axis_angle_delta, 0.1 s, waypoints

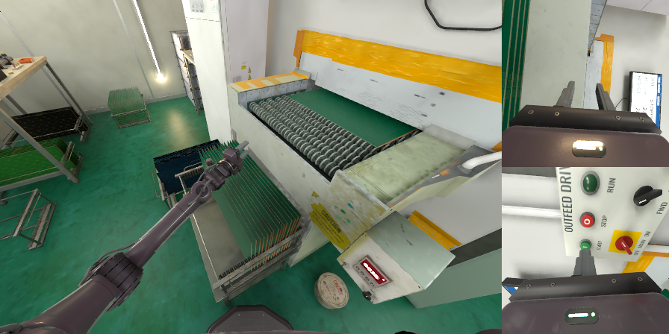R 435 -759 1344, 62 -78 4, -10 -13 -99, 0. L 718 -1 867, 82 -57 5, -2 5 100, 40. Base. Head -2 44. Camera 135 -5 1320, 72 -2 -70, -3 -100 0

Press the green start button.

right position: 0.8 -1.6 0.1; rotation: 0.07 -0.64 -0.77 0.7
left position: 0.0 0.0 0.0; rotation: -0.36 0.93 -0.09 0.1
base: 0.0 0.0 0.0
head: -0.1 -0.4
